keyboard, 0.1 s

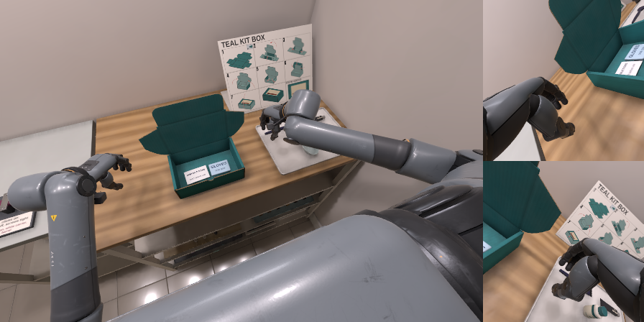R 101 539 481, -1 100 0, -39 0 92, 39, tips 17 19 124, 26 75 125, 6 74 124, -13 40 67. L -369 535 292, 0 99 15, -8 15 -99, 40, tips 17 -19 123, 26 -75 125, 6 -75 124, -15 -75 121. Base. Camera 1497, 0 84 55, 100 0 0

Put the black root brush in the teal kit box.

R> d12 f1 w19 x6
